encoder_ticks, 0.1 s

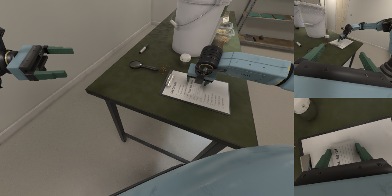R joints 47 72 -57 116 -134 86 86, 440 -437 19, 36 -35 -87, -70 -72 0, 76. L joints 51 24 -23 76 -61 87 -68, 506 96 212, -16 -98 -10, -98 17 -10, 110. Torso joints 149. Camera 94 -28 418, 62 -24 -75, -36 -93 0
2588,2867,1401,3370,522,3027,3031,76,2627,2319,1787,2910,1352,3036,1273,110,149

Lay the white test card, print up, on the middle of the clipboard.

2589,2867,1402,3371,523,3029,3031,88,2627,2319,1788,2910,1352,3036,1273,110,149
